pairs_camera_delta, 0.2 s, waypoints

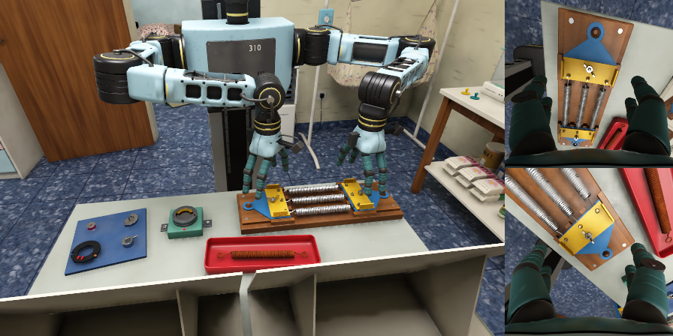R 36 24 754, 2 83 56, -55 48 -68, 112, tips 18 -66 131, 19 67 131, -19 66 131, -19 -68 131. L 272 15 764, 1 83 56, 28 54 -79, 112, tips 19 67 131, 19 -66 131, -19 -66 131, -19 66 131. Base. Camera 535, -1 -83 -56

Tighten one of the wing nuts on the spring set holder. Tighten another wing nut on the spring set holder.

R: position x=-13 y=-49 z=-14 rotation rx=+0.0 ry=-2.5 rz=-1.6 thumb thumb_x=+0 thumb_y=+0 thumb_z=+0 index index_x=+0 index_y=+0 index_z=+0 middle middle_x=+0 middle_y=+0 middle_z=+0 ring ring_x=+0 ring_y=+2 ring_z=+0 | L: position x=+7 y=-50 z=-12 rotation rx=+0.0 ry=-2.1 rz=-1.4 thumb thumb_x=+0 thumb_y=+0 thumb_z=+0 index index_x=+0 index_y=+0 index_z=+0 middle middle_x=+0 middle_y=+0 middle_z=+0 ring ring_x=+0 ring_y=+0 ring_z=+0 | base forward=+0 left=+0 turn_left=+0.0
